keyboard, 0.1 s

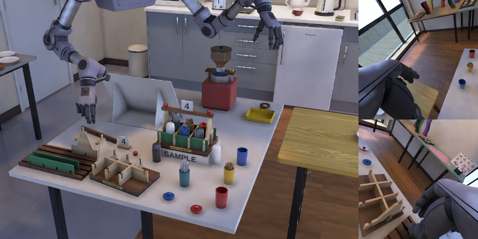R -369 738 1502, 2 100 -1, 2 -1 -100, 19, tips 15 30 124, 22 64 125, 5 64 125, -11 40 66, -27 37 59. L 375 488 1756, -18 98 -4, -54 -7 84, 96, tips 15 12 123, 26 -105 124, 5 -106 125, -16 -106 122, -40 -102 103. Base. Camera 966, 0 44 90, 100 1 0

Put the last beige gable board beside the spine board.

R> a13 f6 w13 e4
